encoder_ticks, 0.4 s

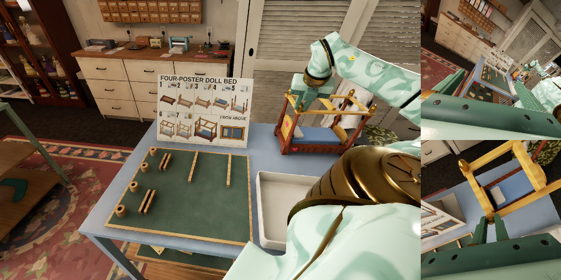R joints 105 115 -85 105 -143 108 19, 264 -690 237, 15 -36 -92, -92 -40 1, 17. L joints -3 51 55 111 -81 104 -55, 352 406 368, 49 -86 -14, -78 -51 36, 110. Torso joints 319. Base. Head -48 40. Camera 129 -61 545, 51 -57 -64, -74 -67 0
3242,3361,1082,3239,417,3276,2265,17,2015,2634,2679,3314,1128,3233,1427,110,319,0,0,2048,1502,2502

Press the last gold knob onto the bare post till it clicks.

3249,3362,1049,3233,426,3246,2281,0,2018,2635,2677,3318,1129,3228,1433,110,318,0,0,2048,1502,2502
